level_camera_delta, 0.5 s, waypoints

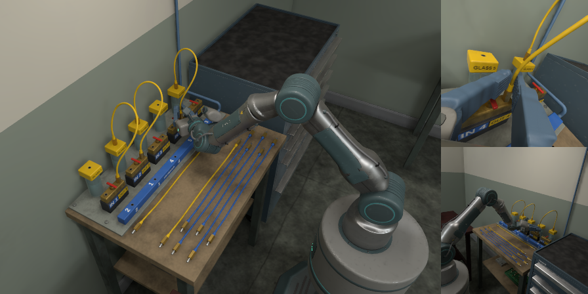R -125 928 1156, -44 13 89, 89 -6 45, 8. Base. Camera 1051, 2 70 71, 100 -3 0

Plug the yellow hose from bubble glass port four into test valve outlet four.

R503497496500500500524 B500500500
